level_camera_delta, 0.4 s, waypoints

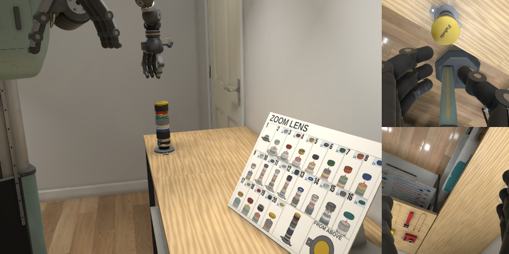R -215 15 751, 0 100 0, 77 0 64, 126, tips 0 -75 145, 23 74 147, 0 74 147, -23 74 147. L -155 176 1638, -1 100 1, 57 1 -82, 29, tips 0 24 145, 23 -23 147, 0 -23 147, -23 -23 147. Base. Camera 1363, -1 24 97, 100 5 0

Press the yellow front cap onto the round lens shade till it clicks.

R500499502500500500500 L500501501500500500530t500516500i500485500m500486500r500485500 B500500500
